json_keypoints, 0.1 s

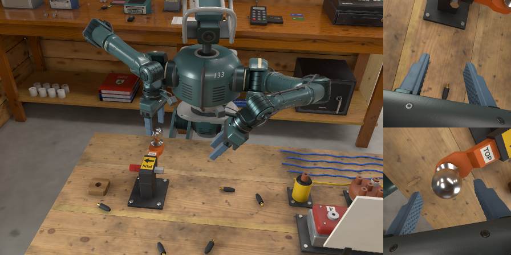R 383 -136 184, 0 1 -100, 96 -27 0, 73. L 516 85 208, 3 -58 -81, -100 -4 0, 49. Base. Camera 1384 143 908, -81 -12 -58, -15 99 1
{"right": {"points": [383.5, -136.9, 304.3, 338.6, -123.9, 184.4, 427.9, -148.6, 184.1]}, "left": {"points": [512.3, 155.0, 305.0, 481.3, 83.6, 207.4, 550.0, 86.5, 207.6]}, "base": [0.0, 0.0, 0.000]}

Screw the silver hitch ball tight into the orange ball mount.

{"right": {"points": [389.3, -152.0, 341.3, 344.3, -139.3, 221.4, 433.6, -163.8, 221.1]}}
